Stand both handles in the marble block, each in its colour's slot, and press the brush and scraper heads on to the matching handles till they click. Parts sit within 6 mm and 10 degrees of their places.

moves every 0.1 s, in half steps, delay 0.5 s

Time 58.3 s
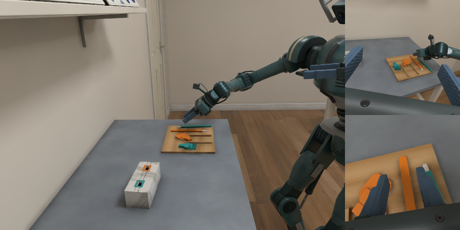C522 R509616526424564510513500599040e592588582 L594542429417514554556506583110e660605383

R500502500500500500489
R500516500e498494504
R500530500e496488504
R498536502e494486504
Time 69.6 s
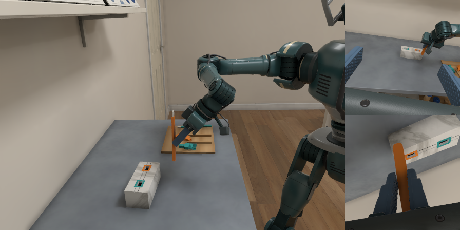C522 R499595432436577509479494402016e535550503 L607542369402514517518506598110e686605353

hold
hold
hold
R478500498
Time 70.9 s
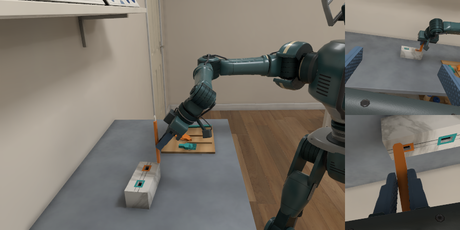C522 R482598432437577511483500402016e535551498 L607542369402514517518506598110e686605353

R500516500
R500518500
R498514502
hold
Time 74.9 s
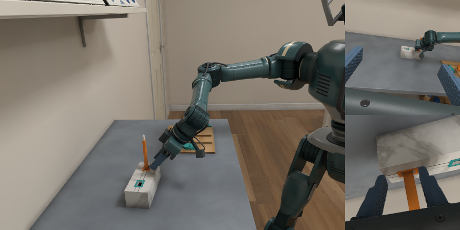C522 R484613433437577511479497402046e535557500 L607542369402514517518506598110e686605353

R516488549477532492500
R514490549479532492500
R512490547481534491500
R509490545481534491500
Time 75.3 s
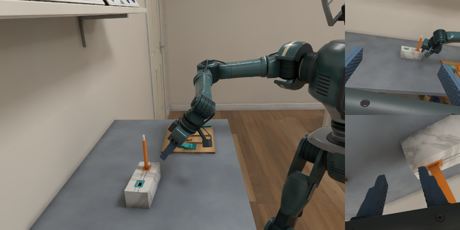C522 R491610443444582511458483411046e536557511 L607542369402514517518506598110e686605353

R509490545481534491500
R507490546481534491500
R507490546483534491500
R505490544483534491500
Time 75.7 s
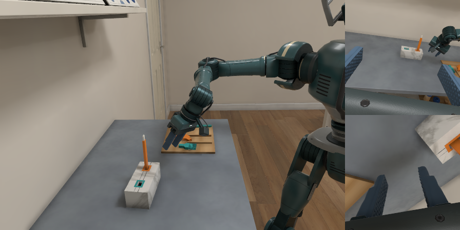C522 R494608454452587510437473427046e538556521 L607542369402514517518506598110e686605353

R505492544485536491500
R503492544485536491500
R503492544487536489500
R503490544487536489500
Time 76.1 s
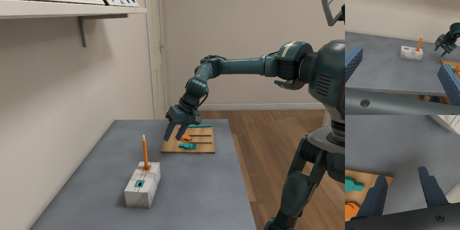C522 R496606463460591508420469449046e541555530 L607542369402514517518506598110e686605353

R503490544487536491500
R503492544487536491500
R503492544489538491500
R501492544491538491500
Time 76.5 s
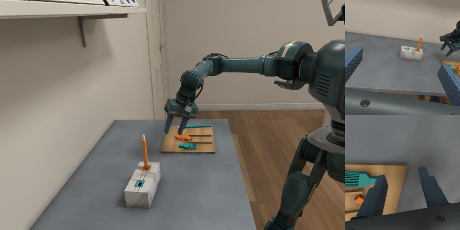C522 R497604473468595508408471475046e545555537 L607542369402514517518506598110e686605353

R501492542491538491500
R501492544491536491500
R501492544493536490500
R501492544495538490500
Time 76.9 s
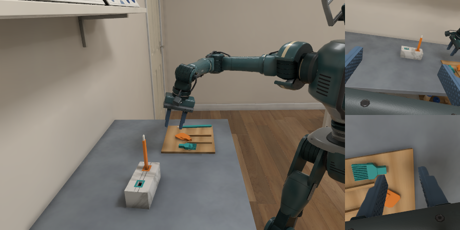C522 R498602483478597506403478507046e549554543 L607542369402514517518506598110e686605353

R501494542495538490500
R501494544495538490500
R499494546495538488500
R499494546497538488500
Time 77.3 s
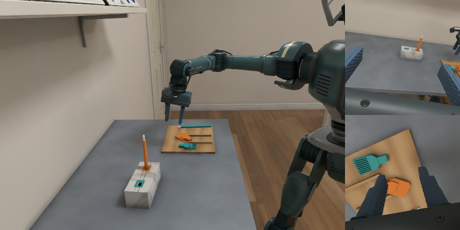C522 R498600491486599505406485531046e552553547 L607542369402514517518506598110e686605353

R499494544497538490500
R499494544499538490500
R499494546499538490500
R499494546501538488500
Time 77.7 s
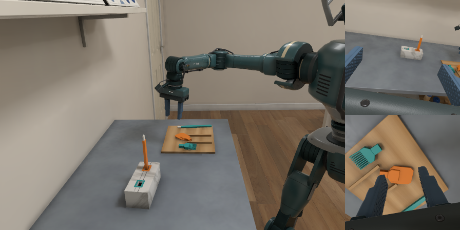C522 R498599501495600504418493556046e554552550 L607542369402514517518506598110e686605353

R498496548501538490500
R498496548503538490500
R498498550503538490500
R498498550503538488500
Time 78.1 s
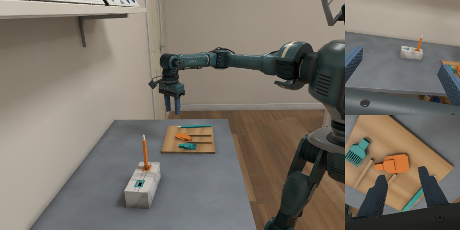C522 R498597510504600503436500577046e556552552 L607542369402514517518506598110e686605353

R496502552505536488500
R496506552505536490500
R496512550507536489500
R497518544507532489500
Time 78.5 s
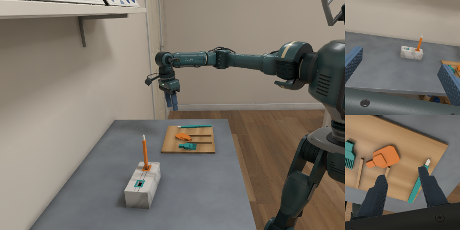C522 R497597522514599501464504593046e557551553 L607542369402514517518506598110e686605353

R498522528505524492500
R499520514504516496500
R500512504502508498500
hold
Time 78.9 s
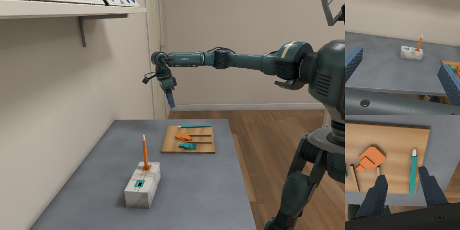C522 R496598532521598500487503599046e556552552 L607542369402514517518506598110e686605353

R500500500
hold
R504500500500500500494
R522508500
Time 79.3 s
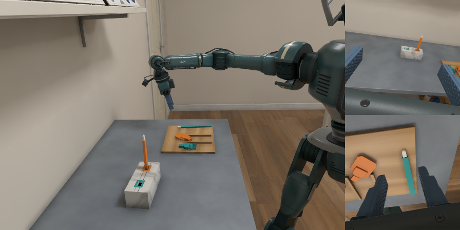C522 R496602535526597500500500600046e555552551 L607542369402514517518506598110e686605353

R546516501
R572528503
R590540501500502500500e568486557
R590554501e566490549
R574558500
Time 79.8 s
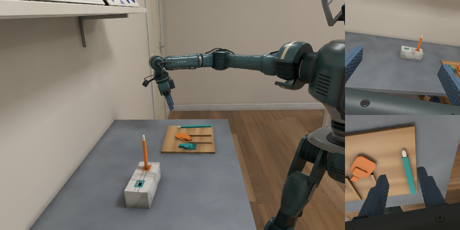C522 R498602535526597500500500600040e557552553 L607542369402514517518506598110e686605353

R546552499
R524540500
R508520499
R502506500500502500500
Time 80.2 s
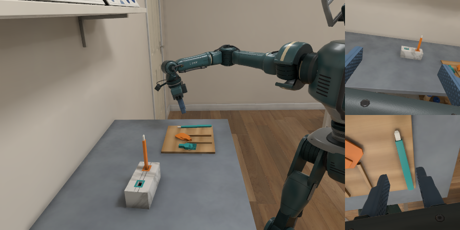C522 R515611536526597500501499600040e570549564 L607542369402514517518506598110e685605353

hold
hold
R498514502500500500489
R498530502
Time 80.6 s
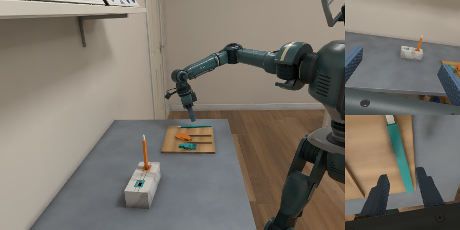C522 R521619536526597500501500600040e574548566 L607542369402514517518506598110e685605353

R500538500
R500536500
R500528500
R500522502
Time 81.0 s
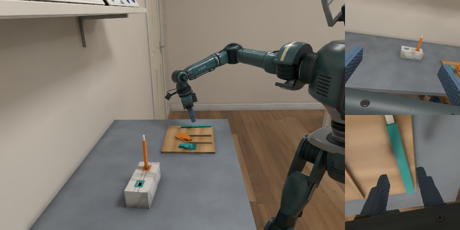C522 R521620536526597500502500600037e574548566 L607542369402514517518506598110e685605353

R500512500
hold
hold
hold
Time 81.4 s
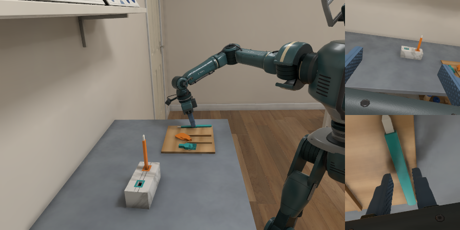C522 R521627536526597500502500600029e572549565 L607542369402514517518506598110e685605353

R502500500
R504498498
R504498498
R502498500
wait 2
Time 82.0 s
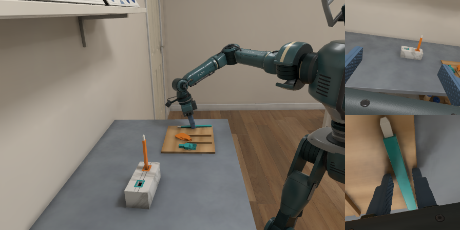C522 R521629536526597500502500600029e571549565 L607542369402514517518506598110e686605353

R500500500500500500471
hold
hold
hold
hold
